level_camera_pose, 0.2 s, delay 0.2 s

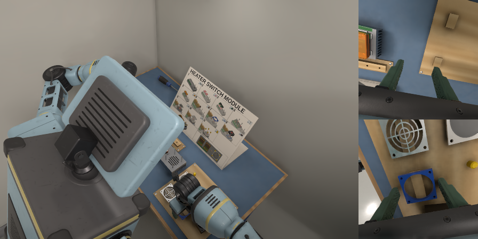R 53 952 337, 0 100 1, 77 -1 64, 75. L -192 846 790, 1 100 0, -62 1 78, 55. Base. Camera 973, 3 76 64, 100 -4 0
R513738334500600501577499564075 L452711448501600500438501578055 B500500500

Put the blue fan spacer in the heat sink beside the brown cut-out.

R513738334500600501577500564025 L452712448
